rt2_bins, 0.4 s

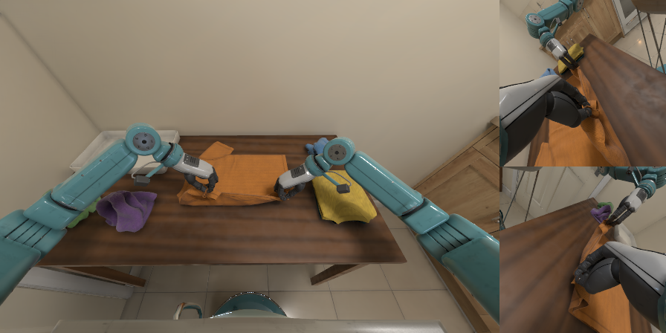R 445 -126 865, 0 0 -100, 0 100 0, 0, tips 16 46 121, 22 56 125, 4 54 123. L 445 141 913, 0 1 -100, -10 100 1, 0, tips 19 -45 121, 22 -59 125, 5 -53 123. Base. Head 0 49. Camera 149 0 1353, 66 0 -75, 0 -100 0

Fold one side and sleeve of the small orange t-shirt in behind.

0 107 127 128 128 128 128 255 128 129 128 128 128 128 128 127 128 106 127 128 126 128 127 255 128 128 128 128 128 128 128 128 128 150 128 128 128 128
